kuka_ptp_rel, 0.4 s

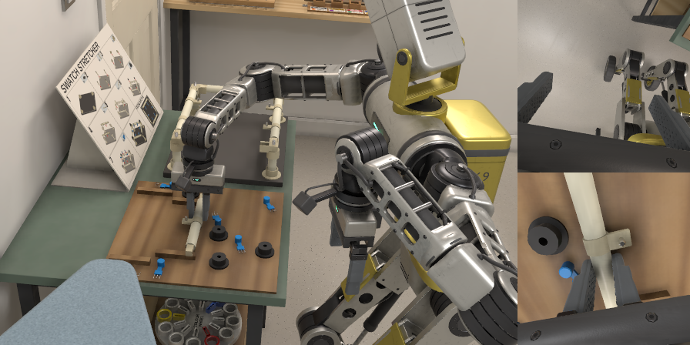R joints 76 31 -83 94 -102 91 -17, 459 -115 30, 0 0 -100, 98 -18 0, 20. L joints 100 85 -65 139 119 -111 60, 239 295 223, 0 0 -100, 0 -100 0, 110. Torso joints 348. Base. Camera 508 1121 920, -12 -84 -53, -99 11 5

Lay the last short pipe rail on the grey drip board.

R: PTP_REL {A1 2.38, A2 7.80, A3 3.48, A4 8.03, A5 3.73, A6 4.38, A7 13.38}
R: GRIP(0.0)
L: PTP_REL {A1 0.04, A2 -0.07, A3 0.03, A4 0.04, A5 0.07, A6 -0.02, A7 0.13}
